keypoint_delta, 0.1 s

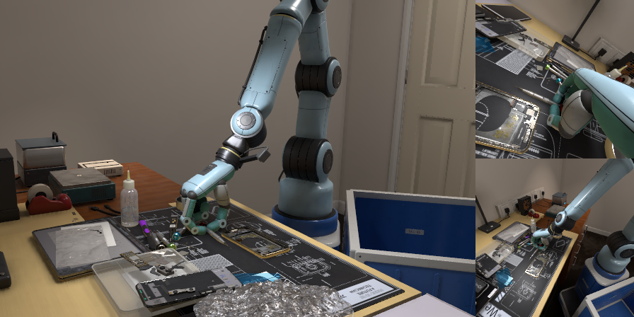R -64 366 918, 2 99 -11, -87 -3 -49, 0, tips 21 44 127, 22 65 129, 8 52 79, -11 48 71, -25 48 64. Camera 361, 0 21 98, 100 -2 0

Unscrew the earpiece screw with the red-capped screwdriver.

R500501500t500504499i501497498m500500497r499501497l500500497
